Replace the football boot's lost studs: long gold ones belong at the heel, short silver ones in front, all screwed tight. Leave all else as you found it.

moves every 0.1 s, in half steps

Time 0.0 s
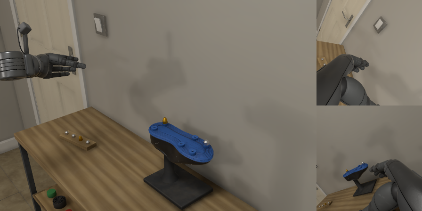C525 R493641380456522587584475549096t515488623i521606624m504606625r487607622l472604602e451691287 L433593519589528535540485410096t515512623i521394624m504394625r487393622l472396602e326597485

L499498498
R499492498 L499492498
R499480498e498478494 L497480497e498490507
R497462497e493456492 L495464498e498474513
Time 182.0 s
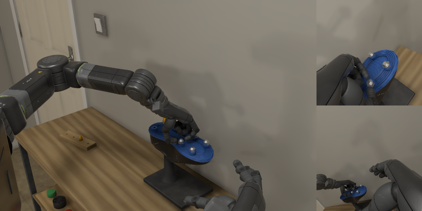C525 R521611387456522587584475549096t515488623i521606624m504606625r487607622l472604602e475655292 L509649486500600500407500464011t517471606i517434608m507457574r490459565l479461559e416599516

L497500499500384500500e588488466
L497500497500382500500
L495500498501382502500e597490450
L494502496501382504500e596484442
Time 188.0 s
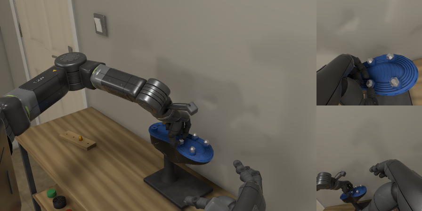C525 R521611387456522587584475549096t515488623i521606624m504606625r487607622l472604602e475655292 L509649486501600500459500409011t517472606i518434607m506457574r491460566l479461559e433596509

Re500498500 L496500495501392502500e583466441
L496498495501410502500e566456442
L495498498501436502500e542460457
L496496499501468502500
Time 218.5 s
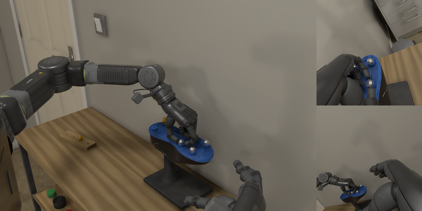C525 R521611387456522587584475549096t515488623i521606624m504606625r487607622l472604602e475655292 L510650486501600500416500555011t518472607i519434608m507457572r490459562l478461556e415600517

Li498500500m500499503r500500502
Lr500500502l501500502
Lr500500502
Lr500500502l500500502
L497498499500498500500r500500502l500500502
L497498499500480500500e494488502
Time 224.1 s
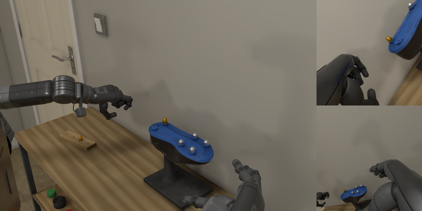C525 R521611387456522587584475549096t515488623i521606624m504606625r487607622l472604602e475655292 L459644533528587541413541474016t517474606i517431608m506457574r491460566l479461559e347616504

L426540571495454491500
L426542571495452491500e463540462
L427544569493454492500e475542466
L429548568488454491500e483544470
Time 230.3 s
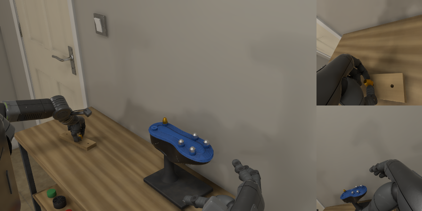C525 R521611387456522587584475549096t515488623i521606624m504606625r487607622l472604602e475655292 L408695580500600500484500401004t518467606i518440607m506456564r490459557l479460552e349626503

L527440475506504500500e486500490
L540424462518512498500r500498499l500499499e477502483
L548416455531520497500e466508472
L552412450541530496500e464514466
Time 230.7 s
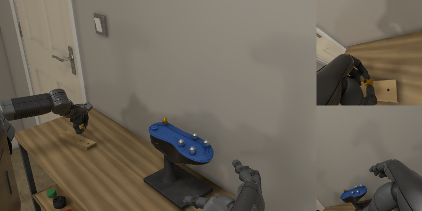C525 R521611387456522587584475549096t515488623i521606624m504606625r487607622l472604602e475655292 L415681574502599511477511403004t518467606i518440608m506455563r490457556l478459551e344626499

L555414446545536496500
L558420443547538496500
L561422440544538497500
L566426440534540501500
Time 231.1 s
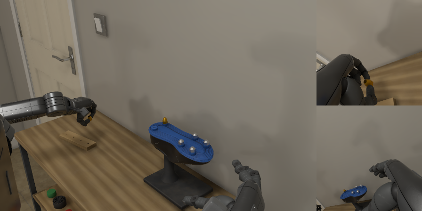C525 R520611387456522587584475549096t515488623i521606624m504606625r487607622l472604602e475655292 L426665564510591540455540420004t518467606i518440608m506455563r490457556l478459550e338629493

L568428442523540505500e497486503
L570432441513538506500
L572434440507538508500
L575440437503538509500
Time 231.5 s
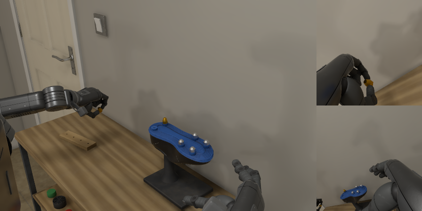C525 R520611387456522587584475549096t515488623i521606624m504606625r487607622l472604602e475655292 L440651553519586547435546440004t517467606i518440608m506455563r490457556l478459550e339624496

L575446437501538508500
L577450436497538510500e537466538
L579454436492538513500e550468544
L583460436481538519500e570462554
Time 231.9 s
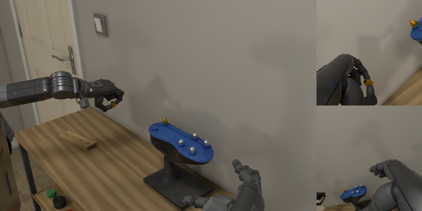C525 R520611387456522587584475549096t515488623i521606624m504606625r487607622l472604602e475655292 L455641540524589540418540459004t517467606i518440608m506455563r490457556l478459550e346616503

L588466437471538525500e589460559
L590474436466538529500
L589484434467538531500
L586496433470534530500
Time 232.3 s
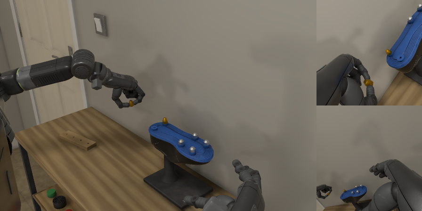C525 R521611387456522587584475549096t515488623i521606624m504606625r487607622l472604602e475655292 L473636527513598515404516477004t517467606i518440608m506455563r490457556l478459550e367608515

L581506435473526527500
L567518444483516517500
L552524456490508508500
L533524469497504503500
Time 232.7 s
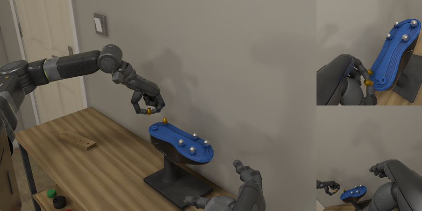C525 R521611387456522587584475549096t515488623i521606624m504606625r487607622l472604602e475655292 L486640516500600500401500489004t517467606i518440608m506455563r490457556l478459550e385603519

L520518480
hold
L502502495
L499498498
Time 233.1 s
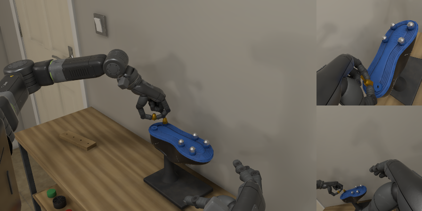C525 R521611387456522587584475549096t515488623i521606624m504606625r487607622l472604602e475655292 L489642513500600500401500490004t517467606i518440608m506455563r490457556l478459550e388603519

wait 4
L497496499
hold
hold
hold
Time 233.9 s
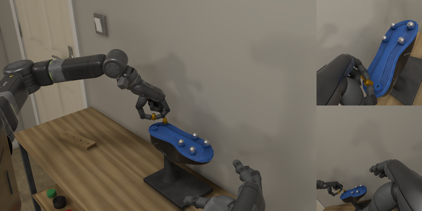C525 R521611387456522587584475549096t515488623i521606624m504606625r487607622l472604602e475655292 L489642513500600500401500490004t517467606i518440608m506455563r490457556l478459550e387603519

L499508496
L498516494
L498522494
L499520496
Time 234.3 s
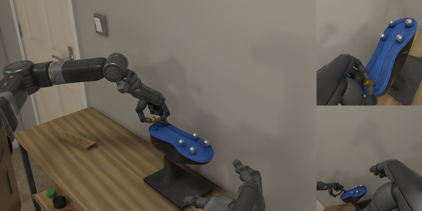C525 R521611387456522587584475549096t515488623i521606624m504606625r487607622l472604602e475655292 L489646513500600500401500490004t517467606i518440608m506455563r490457556l478459550e387603519

L499516498
L499510498
L499506498
L499506498
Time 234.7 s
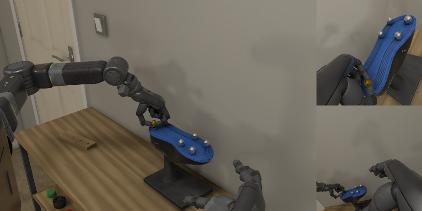C525 R521611387456522587584475549096t515488623i521606624m504606625r487607622l472604602e475655292 L489648513500600500401500490004t517467606i518440608m506455563r490457556l478459550e387604519

L499504498
L499502498
hold
hold
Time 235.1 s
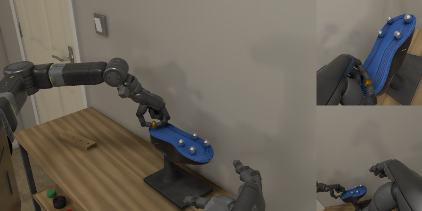C525 R521611387456522587584475549096t515488623i521606624m504606625r487607622l472604602e475655292 L489649513500600500401500490004t518467606i518440608m506455563r490457556l478459550e387604519

L499498498499518498500
L499498498500540500500
L501498497500566500500
L501498497500582500500
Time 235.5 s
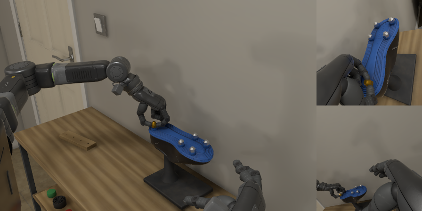C525 R521611387456522587584475549096t515488623i521606624m504606625r487607622l472604602e475655292 L489649513500600500402500522004t518467606i518440608m506455563r490457556l478459550e388604519

L501498496500590500500
L501496496500592500500e558490503
L501496496500594500500
L501494496499592498500
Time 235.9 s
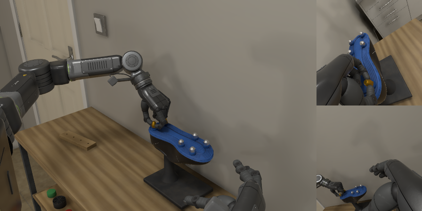C525 R521611387456522587584475549096t515488623i521606624m504606625r487607622l472604602e475655292 L489649512500600500434500575004t518467606i518440608m506455563r490457556l478459550e399603519

L501494496499578498500
L500494494501562497500
L501494496502536499500
hold
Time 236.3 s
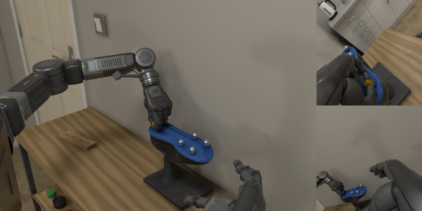C525 R521611387456522587584475549096t515488623i521606624m504606625r487607622l472604602e475655292 L489649512500600499465501594004t518467606i518441608m506455563r490457556l478459550e410603518

L499494496
hold
hold
L499494496500498500500t500497499i501504498
L499494496500494500500t501500500i500501500
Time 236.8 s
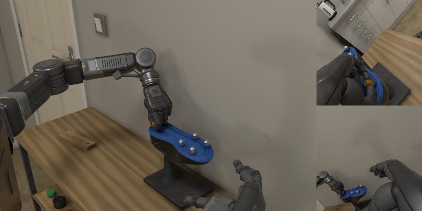C525 R521611387456522587584475549096t515488623i521606624m504606625r487607622l472604602e475655292 L489649512500600499465501594004t518467607i518441608m506455563r490457556l478459550e410603518

L499494496500486500500t500501500i500499500
L499496498502472499500t500502500i500498500
L497498499502442499500t500502499i500497499
L498498501500414500500t500503500i500497500
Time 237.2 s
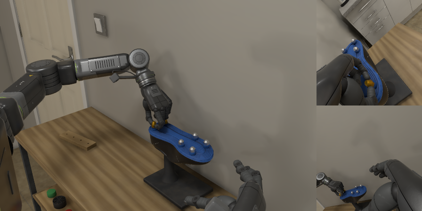C525 R521611387456522587584475549096t515488623i521606624m504606625r487607622l472604602e475655292 L489649512500600500440500580008t518470607i518438608m506455563r490457556l478459550e405603519

L496498501500398500500t500504500i499496500e415500507
L496500499500398500500t500503499
L497500497499412498500t500500499m500501504r500501502l500500502
L497500499499430498500i500499500m500501507r500502506l500501503
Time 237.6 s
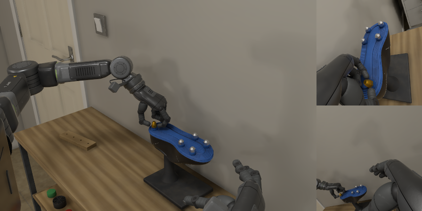C525 R521611387456522587584475549096t515488623i521606624m504606625r487607622l472604602e475655292 L489649513500600500404500527012t518473606i517435608m506456565r490457557l478459551e390603519

L499498498499460498500m500502507r500502504l501502506
L499498498500484500500m500500506r500503504l500501503
Lm500500504r500502504
Lm500499503l500500502
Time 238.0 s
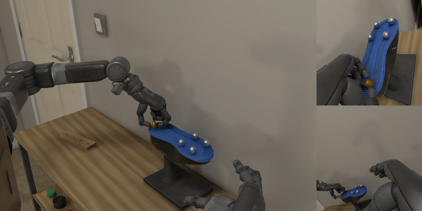C525 R521611387456522587584475549096t515488623i521606624m504606625r487607622l472604602e475655292 L489649513500600499401500515011t518472606i518435608m506457573r490461563l478460555e388604519

hold
Lt500495500i501505500m500500501r500499503l501501504
L499498498500502500500m500500501
L502498499500504500500
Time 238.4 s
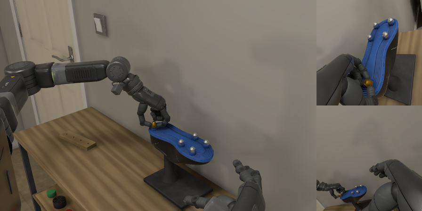C525 R521611387456522587584475549096t515488623i521606624m504606625r487607622l472604602e475655292 L489649513500600499401500516005t518468606i518439608m506457574r490460566l479461559e388604519

L502498499500506500500i500502500
L502498499500506500500t500500499i500503498m500500499r500500499
L501498497500508500500t500496498i501506497m500500497r500500497l500500498
L501498497502528499500t500493496i501508495l501500497
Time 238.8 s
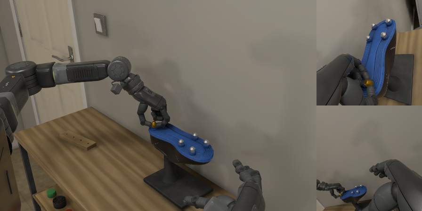C525 R521611387456522587584475549096t515488623i521606624m504606625r487607622l472604602e475655292 L489649513500600499402500522004t518468606i519441607m506457572r490460565l479461558e389604519

L501498497502560499500i501507497m500500497r500500497
L501498497500586500500t500493497i501507497m500500497r500500497l501499497e552494503
L501498497500600500500i501507498m500500497r500500497
L502498495500604500500t500495498i501506498m500500497r500500497l500500498
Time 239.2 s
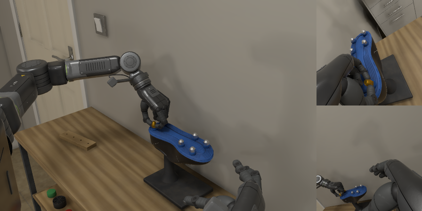C525 R521611387456522587584475549096t515488623i521606624m504606625r487607622l472604602e475655292 L489649513500600500431500572004t519467606i518441608m506457569r490460561l479460555e397603519

L502498495500592500500t499496498i501505498m500500497r500500497l500500498
L501498496500568500500t499497498i501504498m500500497l500500498e569494490
L501498496500538500500t499499499i501503499r500499498l500499498
Li500502499m500499499l500499499
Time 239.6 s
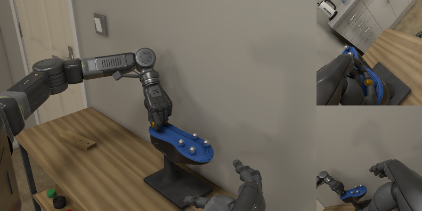C525 R521611387456522587584475549096t515488623i521606624m504606625r487607622l472604602e475655292 L490649512501600500465501594004t519467606i519441608m506457565r490460558l479460553e410602518

Lt499500499m500499501r499498501l500499501
Li500501500m500500503r499499502l500500502
L499498498t499500500r500500502
Lm500500501r500501500
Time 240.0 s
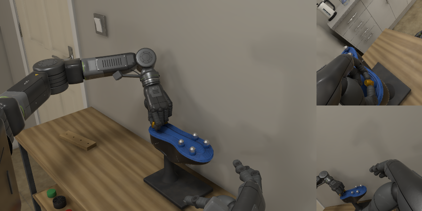C525 R521611387456522587584475549096t515488623i521606624m504606625r487607622l472604602e475655292 L490649512500600500465501594005t518468606i518441608m506456568r490459560l478460554e411602518

L499498498500496500500t500499500i500500499m500500498r501500499l500500499
L499498498500488500500t500501500i499499500
L499496498500478500500t500502500i499498500m500500498r500500499
L499496498501450502500t500503501i500497500r500500499l500500499
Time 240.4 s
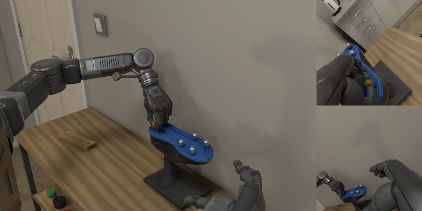C525 R521611387456522587584475549096t515488623i521606624m504606625r487607622l472604602e475655292 L490649512500600500455500589007t519469606i518439608m506456566r491459559l478459553e409602518

L498496501501418502500t500504501i500496500
L496498501500400500500
L496498499499398498500t500501499i500497500m500500501r500500501l501500501
L495498498499406498500t499499499m500500505r500502503l501502503
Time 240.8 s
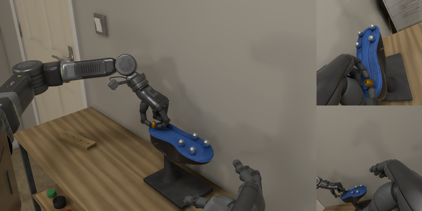C525 R521611387456522587584475549096t515488623i521606624m504606625r487607622l472604602e475655292 L489649513499600500409500542012t519473607i518435608m506456566r491459559l478460553e394603519

L497498499501420497500m500500506
L499498498501444497500m500500506r500502503l501502503
L501498497499472498500m500500504l500500502
Lm500500503r500500502l500500502
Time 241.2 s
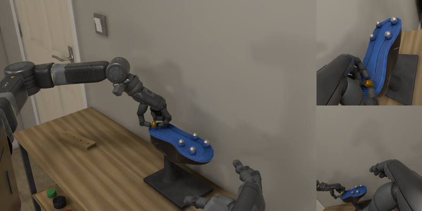C525 R521611387456522587584475549096t515488623i521606624m504606625r487607622l472604602e475655292 L489649513501600500401501511011t518472606i518434608m506456573r491461562l479462557e388604519

L499498498
Lr499500502l500500502
Lr499500502
Lr500499501
L499498498501500502500r500499501l500499501
L497498497r500499501
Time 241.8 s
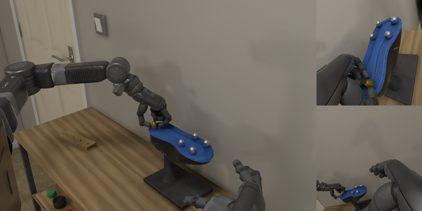C525 R521611387456522587584475549096t515488623i521606624m504606625r487607622l472604602e475655292 L489649513500600500401500511011t518472606i518434608m506456574r490460565l479461559e388604519

hold
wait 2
Lt500497500i500503500
L502498499500504500500t500495500i500505500
L502496499i500505500
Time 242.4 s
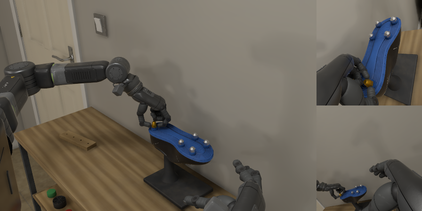C525 R521611387456522587584475549096t515488623i521606624m504606625r487607622l472604602e475655292 L489649513500600500401500511008t518469606i518437608m506456574r490460566l478461560e388604519

L501496497500506500500t500500499i500501499
L501496497500508500500t500498498i500502498m500500498r500500499l500500499
L501498497500514500500t500494497i501505497m500500497r500500497l501500497
L501498497500540500500t500492497i501507497m500500497
